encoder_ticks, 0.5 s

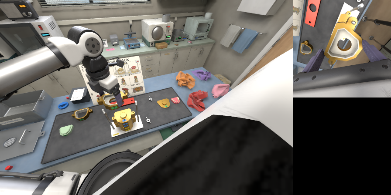R joints -60 113 63 127 55 96 -8, 555 -69 290, -1 -1 -100, -91 -41 1, 99. Torso joints 671. Base. Camera 236 -44 610, 55 -37 -75, -56 -83 0
1365,3331,2764,3487,2677,3139,1954,99,671,0,0,2048

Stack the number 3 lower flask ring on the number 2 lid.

1418,3242,2899,3580,2827,3064,1872,87,671,0,0,2048
